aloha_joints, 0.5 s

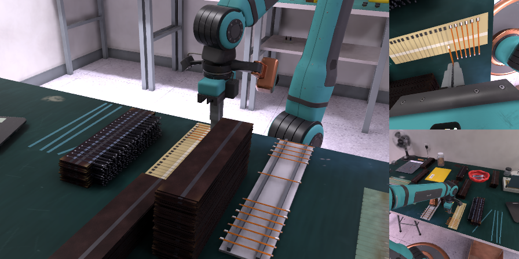R joints 24 -19 133 1 66 -112, 398 -149 60, 1 2 -100, -100 6 0, 2. Camera 1165 100 470, -82 -33 -47, -37 93 1
[0.426, -0.332, 2.324, 0.018, 1.150, -1.948, 0.02]

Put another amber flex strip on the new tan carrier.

[0.498, -0.269, 2.362, 0.005, 1.048, -2.015, 0.00]
